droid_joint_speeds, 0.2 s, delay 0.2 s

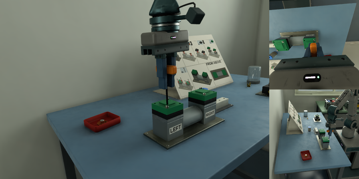R joints -26 7 14 109 -2 65 -142, 380 258 164, 0 -1 -100, -5 100 -1, 15. Torso joints 430. Base. Camera 44 563 275, 82 -51 -26, -55 -83 -6

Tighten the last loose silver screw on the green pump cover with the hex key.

[0.01, 0.02, 0.02, 0.05, -0.01, -0.06, -0.19, 1.00, 0.000, 0.000, 0.000, 0.00]
